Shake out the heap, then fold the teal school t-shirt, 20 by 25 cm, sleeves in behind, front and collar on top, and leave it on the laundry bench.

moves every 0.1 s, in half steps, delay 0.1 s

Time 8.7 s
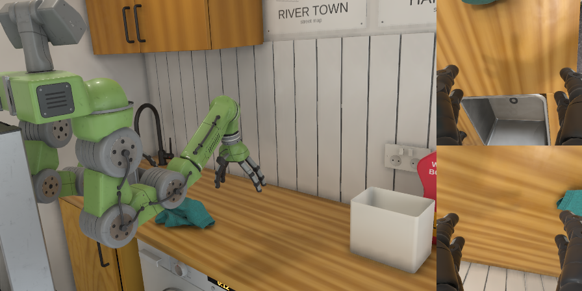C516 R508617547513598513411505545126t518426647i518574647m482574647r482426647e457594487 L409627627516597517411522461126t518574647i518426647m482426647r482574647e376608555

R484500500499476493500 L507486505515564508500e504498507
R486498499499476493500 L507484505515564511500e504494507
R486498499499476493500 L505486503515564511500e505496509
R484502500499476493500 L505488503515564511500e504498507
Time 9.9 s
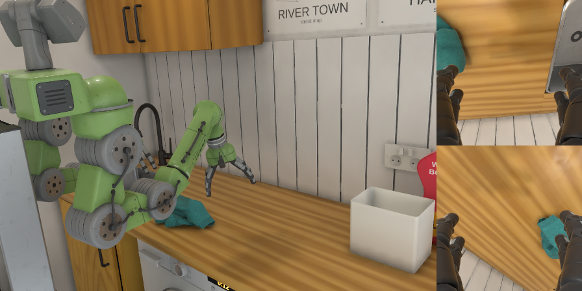C516 R500617549519596520403521491126t518426647i518574647m482574647r482426647e450599483 L413620630520596521447492585126t518574647i518426647m482426647r482574647e378606559

R488500502496474493500 L504492499514564514500
R488502502496474493500 L504492499514564514500
R488502502496472493500e505530512 L504494499514564514500e502494499
R491500502496472493500e506530513 L505494496516562513500e500490497
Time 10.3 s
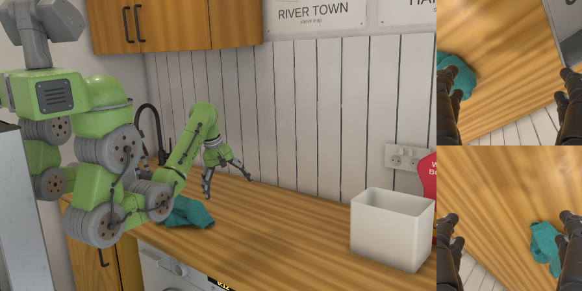C516 R498618550521596521408526472126t518426647i518574647m482574647r482426647e450601483 L414619631521595522493479598126t518574647i518426647m482426647r482574647e378606560

R493500504496472493500e503518510 L505496496516562513500e499494496
R491500502495472494500e498504504 L505494496516564513500e500496497
R490502503495474494500e497504503 L502498496514562514500e500496500
R491500502495478494500 L500496494513550512500
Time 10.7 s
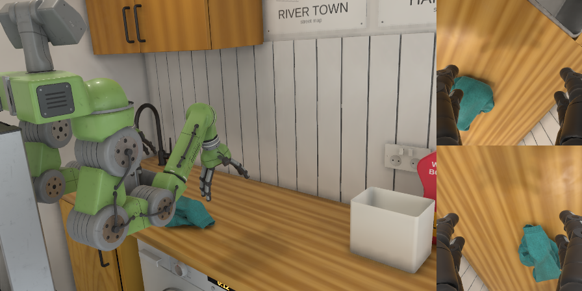C516 R497618551521595522417529453126t518426647i518574647m482574647r482426647e450604484 L415618631521595522538471588126t518574647i518426647m482426647r482574647e378604559

R494500502496484495500 L500498494509536508500
R497500500499490498500 L500498497504520505500
hold
R500500497500500500500
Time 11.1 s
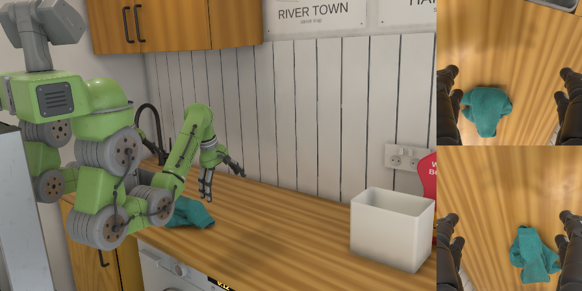C516 R496618552521595523423530443126t518426647i518574647m482574647r482426647e449603484 L415618630521595522559469575126t518574647i518426647m482426647r482574647e378605559

hold
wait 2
R499498496 L499496496
R498496494 L498496494
hold
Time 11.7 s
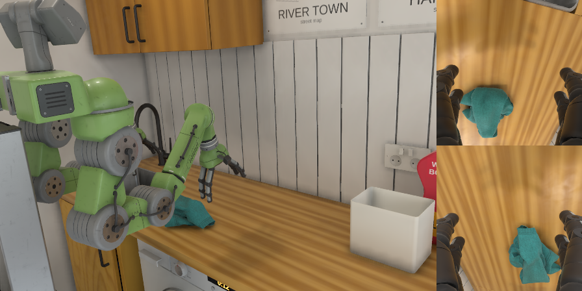C516 R496618552521595522423530444126t518426647i518574647m482574647r482426647e449603484 L415618630521595522558470575126t518574647i518426647m482426647r482574647e378605559

hold
hold
R494506508497498503500t500503500i500497500m500497500r500503500
R486514520494496505500t500508500i500492500m500492500r500508500
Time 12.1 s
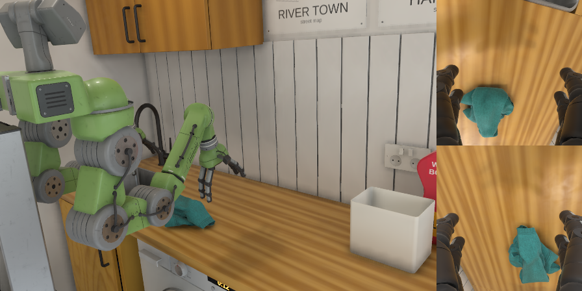C516 R495618551521595522423530444126t518426647i518574647m482574647r482426647e449603485 L415618630521595522558470575126t518574647i518426647m482426647r482574647e378604559

R475526532488492508500t500512500i500488500m500488500r500512500
R470534541485490510500t500511500i500489500m500489500r500511500
R468540543486488512500t500508500i500489500m500489500r500511500
R470544541488490510500t500506500i500491500m500491500r500509500
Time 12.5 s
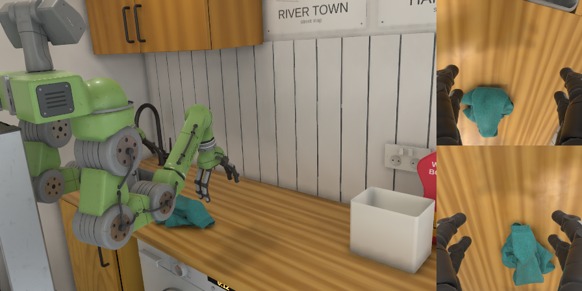C516 R490624559514598514425520437106t518439647i518561647m482561647r482439647e450601491 L415618630521595522558469575126t518574647i518426647m482426647r482574647e378605559

R471550537489490509500t500505500i500496500m500496500r500504500
R475552532491492511500t500505500i500497500m500497500r500503500e503500529
R476556528492492509500t500501500i500490500m500490500r500510500e504500523
R479558525494494508500t500497500i500499500m500499500r500501500e501506520
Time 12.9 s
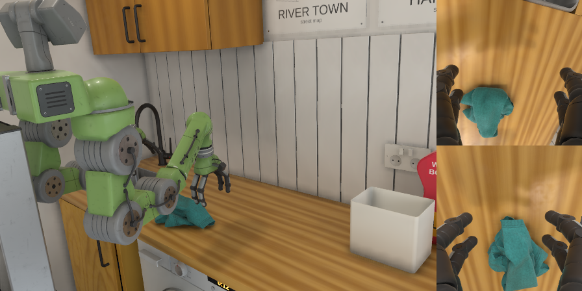C516 R484635566506600506428508431093t518446647i518554647m482554647r482446647e451601498 L415618630521595522558469575126t518574647i518426647m482426647r482574647e378604559

R481564521494494508500t500501500e501518520
R486562517495496507500i500504500m500504500r500496500 L500498497
R489552512497496505500
R495536507
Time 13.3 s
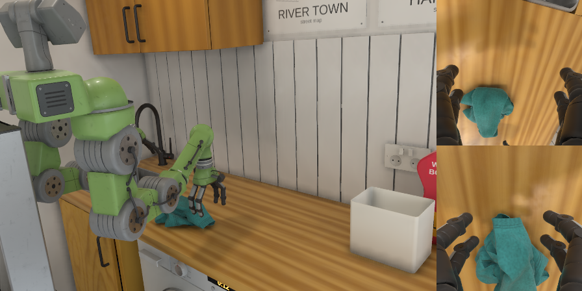C516 R480648571501600500431501428091t518446647i518553647m482553647r482447647e452604502 L415618630521595522558470575126t518574647i518426647m482426647r482574647e378604559

R498518501
R497506497
hold
R500498497500500500500
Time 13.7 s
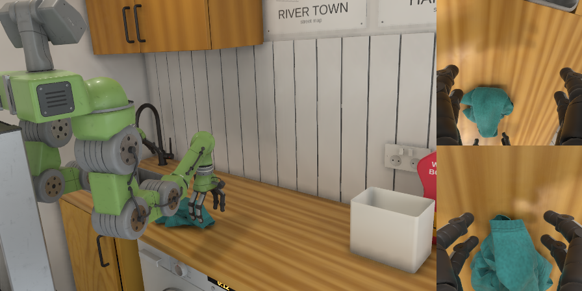C516 R480652572500600500431500427090t518447647i518553647m482553647r482447647e451606502 L415618630521595522558470575126t518574647i518426647m482426647r482574647e378604559

hold
hold
hold
hold
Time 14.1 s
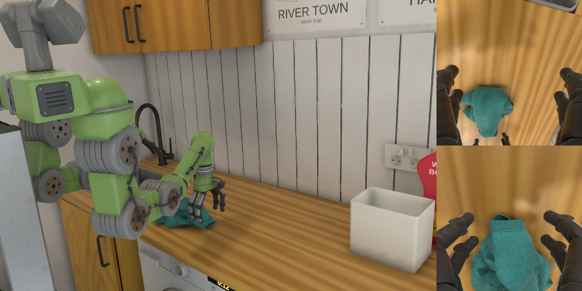C516 R480652572500600500431500427090t518447647i518553647m482553647r482447647e452606502 L415618630521595522558470575126t518574647i518426647m482426647r482574647e378604559

R496508498
R494518500
R494530502
R494536505
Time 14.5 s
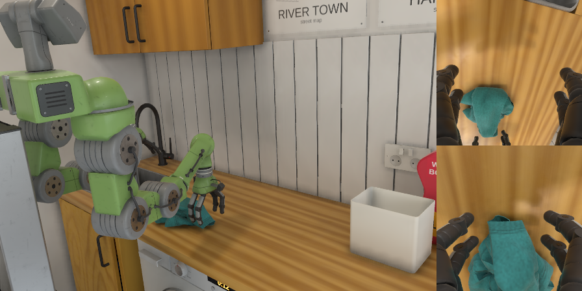C516 R479655573500600500431500427090t518447647i518553647m482553647r482447647e451608502 L415618630521595522558470575126t518574647i518426647m482426647r482574647e378604559

R493534504
R494524502
hold
R499502498
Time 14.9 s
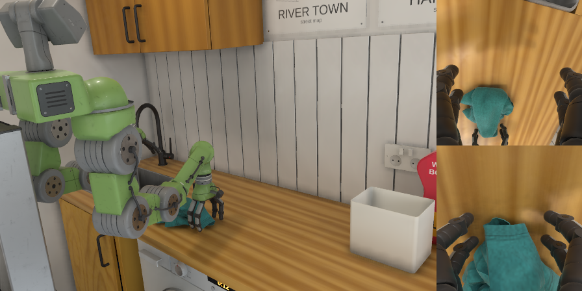C516 R478661574500600500431500427090t518447647i518553647m482553647r482447647e451610502 L415618630521595522558470575126t518574647i518426647m482426647r482574647e378604559

hold
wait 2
R500502497
R500504497
R500504497
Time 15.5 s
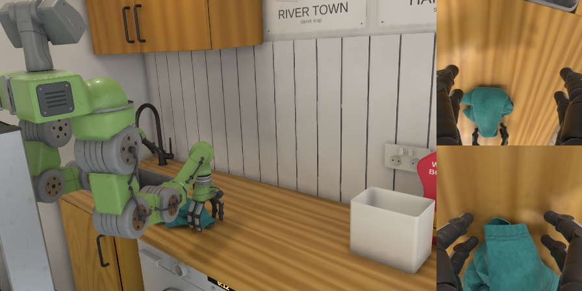C516 R478661574500600500431500427090t518447647i518553647m482553647r482447647e451611502 L415618630521595522558470575126t518574647i518426647m482426647r482574647e378604559

R500504497
R500504497
R500506497
R500506497
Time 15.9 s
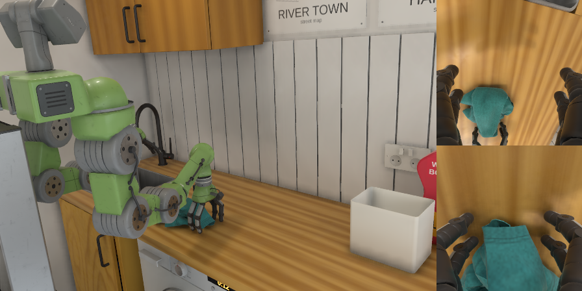C516 R478663574500600500431500427090t518447647i518553647m482553647r482447647e451611502 L415618630521595522558470575126t518574647i518426647m482426647r482574647e378604559

R500506497
R500504497
R499506496
R499510496m500500499r500500499
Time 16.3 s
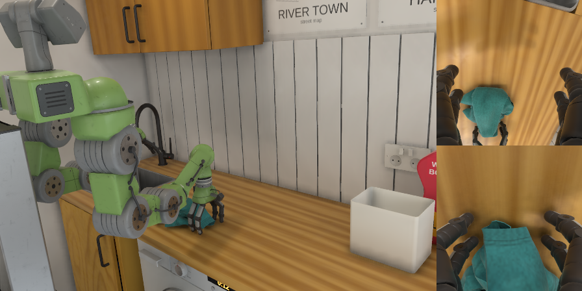C516 R478663574500600500431500427091t518447647i518553647m482553647r482447647e451612502 L415618630521595522558470575126t518574647i518426647m482426647r482574647e378604559

R500498497i500500499
hold
hold
R497500497
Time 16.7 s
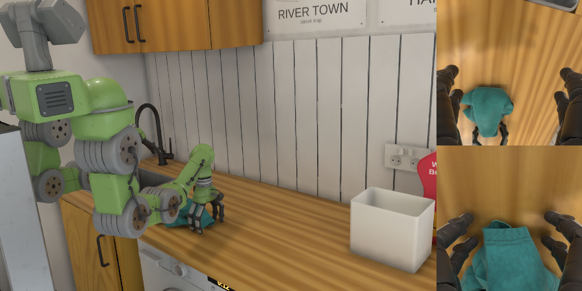C516 R478663574500600500431500427090t518447647i518553646m482553646r482447646e451611502 L415618630521595522558470575126t518574647i518426647m482426647r482574647e378604559

hold
Ri500500501
Rt500504500i500494501m500494501r500506501
Rt500505500
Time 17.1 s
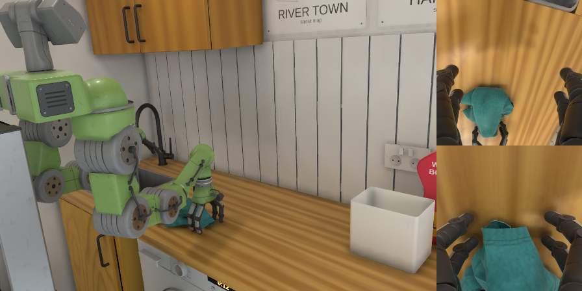C516 R478663574500600500431500427091t518447647i518553646m482553646r482447646e451612502 L415618630521595522558470575126t518574647i518426647m482426647r482574647e378604559

Ri500495500
Ri500496500m500495500r500505500
R499500496t500501500i500496500m500496500
Rt500502500i500495500m500496500r500504500
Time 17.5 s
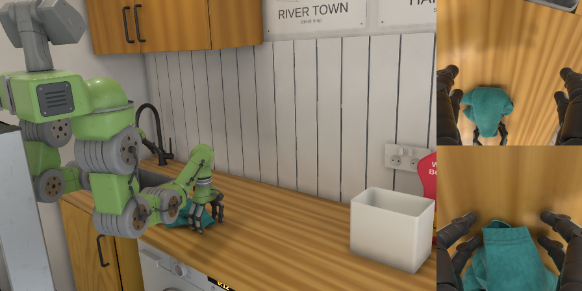C516 R478663574500600500431500427080t518452647i518547647m482547647r482453647e451612502 L415618630521595522558470575126t518574647i518426647m482426647r482574647e378604559

Rt500503500i500495500m500495500r500505500
Rt500504500i500495500r500505500
Ri500495500m500495500r500505500
Rt500504500i500495500m500495500r500505500
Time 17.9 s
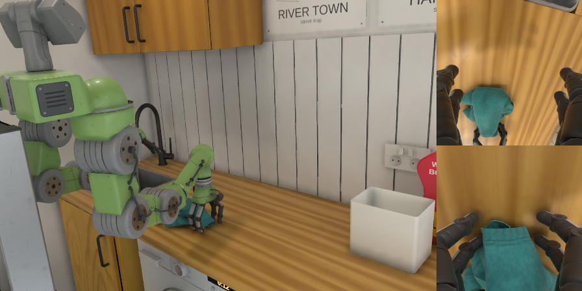C516 R478663574500600500431500427071t518455647i518542647m482542647r482458647e451612502 L415618630521595522558470575126t518574647i518426647m482426647r482574647e378604559

Rt500504500i500495500m500495500r500505500
Rt500504500i500495500m500495500r500505500
Rt500505500i500495500m500495500r500505500
Rt500505500i500495500m500495500r500505500
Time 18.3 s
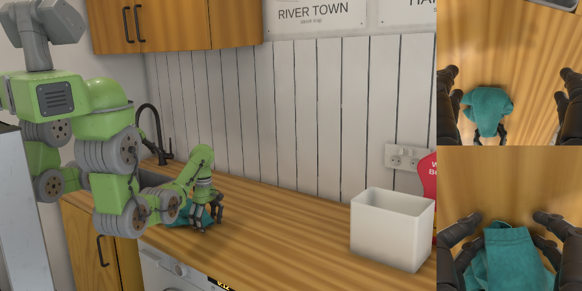C516 R478663574500600500431500427062t518459647i518537647m482538647r482462647e451612502 L415618630521595522558470575126t518574647i518426647m482426647r482574647e378604559

Rt500505500i500495500m500495500r500505500
Rt500505500i500495500m500495500r500505500
Rt500505500i500495500m500495500r500505500
Rt500506500i500495500m500495500r500505500
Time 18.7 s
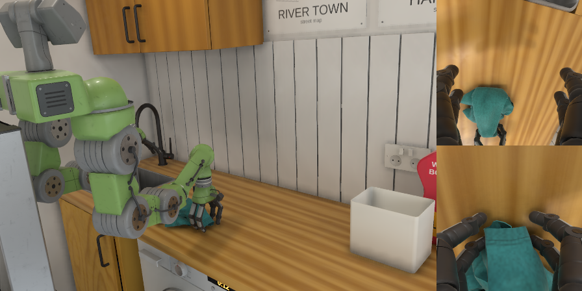C516 R478663574500600500431500427051t518466647i518532647m482533647r482466647e451612502 L415618630521595522558470575126t518574647i518426647m482426647r482574647e378604559

Rt500506500i500495500m500494500r500505500
Rt500506500i500494500m500494500r500505500
Rt500506500i500494500m500494500r500505500
Rt500506500i500494500m500494500r500506500
